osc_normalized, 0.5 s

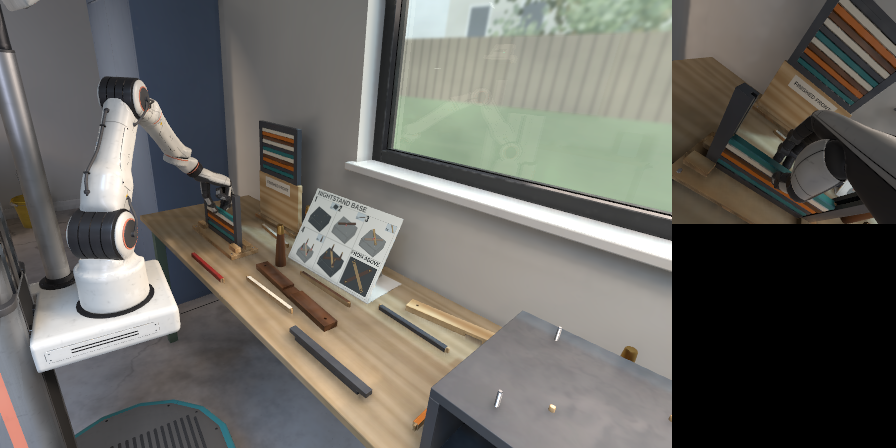R 479 543 907, 9 2 -100, 98 16 9, 13, tips 20 48 177, 33 83 178, 9 82 178, -15 61 80, -31 59 72. Base. Camera 71 -948 1461, 52 77 -38, 84 -54 5

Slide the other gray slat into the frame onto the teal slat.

[0.030, -0.071, 0.312, 0.000, 0.000, 0.000, 0.61, 0.006, -0.038, 0.000, 0.004, 0.040, -0.001, 0.000, 0.049, 0.001, 0.002, -0.016, 0.054, 0.001, -0.017, 0.053, 0.000, 0.000, 0.000]
